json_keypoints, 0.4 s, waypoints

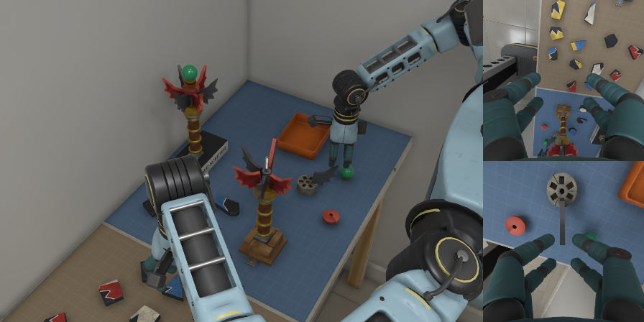R 386 -316 126, 0 0 -100, 36 -93 0, 21, tips 19 -18 131, 19 18 131, -19 18 131, -19 -18 131. L 403 329 371, 0 0 -100, 99 15 0, 56, tips 18 36 131, 19 -36 131, -19 -36 131, -19 36 131. Base. Camera 75 723 1107, 37 -63 -68, -87 -50 0
{"right": {"points": [386.1, -315.6, 246.0, 378.4, -297.1, 126.0, 393.1, -334.9, 126.1], "thumb": [18.6, -18.4, 131.3], "index": [18.6, 18.4, 131.0], "middle": [-18.6, 17.6, 131.2], "ring": [-18.6, -17.8, 131.1]}, "left": {"points": [402.7, 329.3, 490.6, 440.2, 334.8, 370.6, 365.2, 323.3, 370.6], "thumb": [18.3, 36.0, 130.8], "index": [18.6, -36.0, 131.3], "middle": [-18.6, -36.0, 130.9], "ring": [-18.6, 36.1, 131.1]}, "base": [0.0, 0.0, 0.000]}

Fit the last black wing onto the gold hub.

{"right": {"points": [385.3, -315.1, 195.9, 378.3, -296.1, 75.9, 393.4, -333.9, 76.0], "thumb": [18.7, -19.0, 131.4], "index": [18.6, 18.2, 131.0], "middle": [-18.6, 17.5, 130.8], "ring": [-18.6, -18.1, 131.4]}, "left": {"points": [402.9, 329.4, 490.6, 440.5, 334.7, 370.6, 365.3, 323.2, 370.6], "thumb": [18.3, 36.8, 130.7], "index": [18.6, -36.8, 130.8], "middle": [-18.6, -35.2, 131.0], "ring": [-18.6, 35.3, 131.3]}, "base": [0.1, 0.0, 0.000]}
